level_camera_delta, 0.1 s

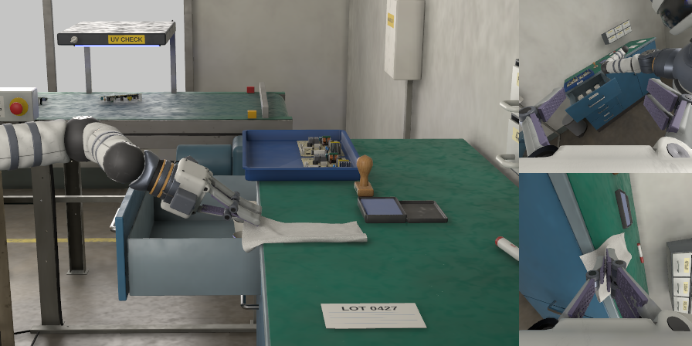R -15 450 1400, 90 43 7, 43 -86 -30, 2. L -825 232 1779, 93 11 -34, -35 41 -84, 120. Camera 1322, 0 26 97, 100 0 0

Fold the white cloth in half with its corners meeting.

R501497499500500500514
